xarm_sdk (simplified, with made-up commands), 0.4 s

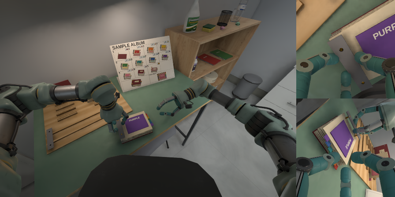R 476 -38 86, -38 86 -33, 69 51 52, 22, tips 0 -19 147, 16 9 147, -16 10 147. L 394 170 59, 2 -3 -100, 43 -90 3, 30, tips 0 25 147, 17 -11 146, -20 -11 146. Base. Camera 107 5 559, 68 4 -73, 5 -100 0
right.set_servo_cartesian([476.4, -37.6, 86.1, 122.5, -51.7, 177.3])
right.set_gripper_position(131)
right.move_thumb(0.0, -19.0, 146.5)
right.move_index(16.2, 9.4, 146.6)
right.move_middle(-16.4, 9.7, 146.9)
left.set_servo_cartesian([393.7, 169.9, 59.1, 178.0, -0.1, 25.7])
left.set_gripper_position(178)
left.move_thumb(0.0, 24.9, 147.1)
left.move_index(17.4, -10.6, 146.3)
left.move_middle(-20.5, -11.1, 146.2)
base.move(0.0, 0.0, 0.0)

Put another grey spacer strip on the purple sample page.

right.set_servo_cartesian([476.4, -37.7, 86.1, 122.6, -51.7, 177.2])
right.move_thumb(0.0, -18.7, 146.5)
right.move_index(16.4, 9.4, 146.5)
right.move_middle(-16.5, 9.9, 146.8)
left.set_servo_cartesian([393.4, 169.1, 54.5, 178.0, -0.1, 25.7])
left.set_gripper_position(90)
left.move_thumb(0.0, 17.1, 144.3)
left.move_index(14.8, -5.8, 145.1)
left.move_middle(-17.4, -6.7, 145.1)
base.move(-0.1, 0.0, 0.0)
